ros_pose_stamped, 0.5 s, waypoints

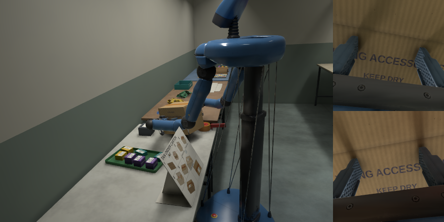R 527 -134 174, -6 99 -14, -98 -3 19, 94. L 516 100 174, 1 -99 -13, 98 3 -20, 94. Base. Camera -817 1428 850, 69 -66 -30, -71 -71 -7
right_pose: {position: {x: 0.5271, y: -0.1337, z: 0.1743}, orientation: {x: -0.496, y: 0.569, z: 0.519, w: 0.401}}
right_gripper: {position: 0.0940}
left_pose: {position: {x: 0.5157, y: 0.1003, z: 0.1739}, orientation: {x: 0.473, y: 0.583, z: -0.510, w: 0.419}}
left_gripper: {position: 0.0940}
base: {forward: 0.0000, left: 0.0000, turn_left: 0.000}

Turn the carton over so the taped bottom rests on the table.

right_pose: {position: {x: 0.5070, y: -0.1247, z: 0.2074}, orientation: {x: -0.341, y: 0.643, z: 0.622, w: 0.288}}
left_pose: {position: {x: 0.5048, y: 0.0977, z: 0.2087}, orientation: {x: 0.337, y: 0.645, z: -0.620, w: 0.294}}
base: {forward: -0.0002, left: 0.0000, turn_left: 0.000}
